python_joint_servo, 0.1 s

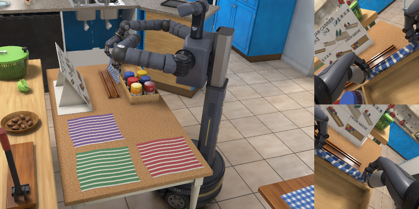R joints 90 34 -87 80 91 -55 5, 644 -96 108, -5 7 -100, 75 66 0, 0, tips 16 45 121, 21 58 125, 4 56 124, -12 52 121, -28 55 109. L joints 98 19 -96 106 62 -101 122, 531 46 107, 6 -6 -100, -81 -58 -1, 0, tips 15 -42 123, 22 -53 125, 4 -52 124, -12 -47 122, -28 -49 109. Torso joints 584. Base. Camera -332 1830 1035, 26 -81 -52, -94 -34 5
right.servo_j([1.566, 0.599, -1.514, 1.388, 1.591, -0.968, 0.082])
right.gripper.move(0.000)
right.move_thumb(0.016, 0.045, 0.121)
right.move_index(0.021, 0.058, 0.125)
right.move_middle(0.004, 0.056, 0.124)
right.move_ring(-0.012, 0.052, 0.121)
right.move_little(-0.028, 0.055, 0.109)
left.servo_j([1.705, 0.340, -1.674, 1.854, 1.080, -1.762, 2.123])
left.gripper.move(0.000)
left.move_thumb(0.015, -0.042, 0.123)
left.move_index(0.022, -0.053, 0.125)
left.move_middle(0.004, -0.052, 0.124)
left.move_ring(-0.012, -0.047, 0.122)
left.move_little(-0.028, -0.049, 0.109)
torso.move(0.584)
base.move(0.000, 0.000, 0.000)

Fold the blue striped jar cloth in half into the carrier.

right.servo_j([1.559, 0.646, -1.516, 1.452, 1.580, -0.964, 0.102])
right.move_thumb(0.017, 0.056, 0.117)
right.move_index(0.020, 0.047, 0.121)
right.move_middle(0.005, 0.053, 0.123)
left.servo_j([1.708, 0.314, -1.687, 1.876, 1.093, -1.773, 2.171])
left.move_thumb(0.017, -0.057, 0.117)
left.move_index(0.020, -0.042, 0.121)
left.move_middle(0.005, -0.048, 0.122)
left.move_little(-0.027, -0.050, 0.109)
